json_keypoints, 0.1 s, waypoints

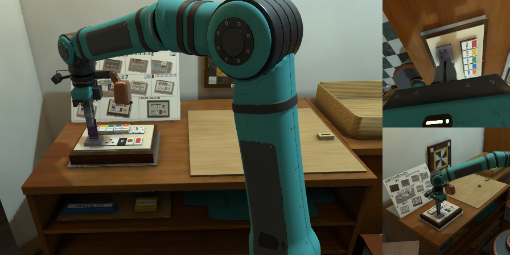R 440 554 900, 0 0 -100, 99 14 0, 4. Camera -379 145 1318, 88 11 -46, 12 -99 -1
{"arm": {"points": [439.9, 554.3, 1019.7, 428.6, 552.5, 899.7, 452.1, 555.9, 899.8]}}

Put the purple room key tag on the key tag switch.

{"arm": {"points": [438.9, 553.8, 1012.6, 429.5, 552.2, 892.6, 449.4, 555.1, 892.6]}}
